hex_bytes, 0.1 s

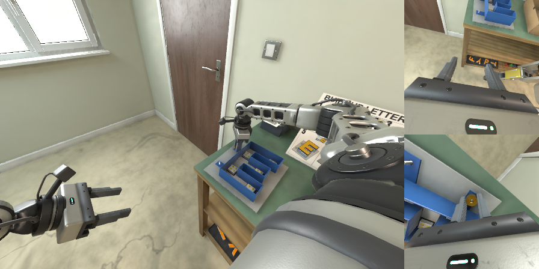R 169 497 519, 0 100 0, -1 0 100, 24. L -216 388 195, 59 64 49, 64 0 -77, 64. Base. Head -39 39. Camera 526, 0 63 78, 100 0 0

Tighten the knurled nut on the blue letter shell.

7FE7F48007E6800A97FF48008008008008008006A1800800800800800
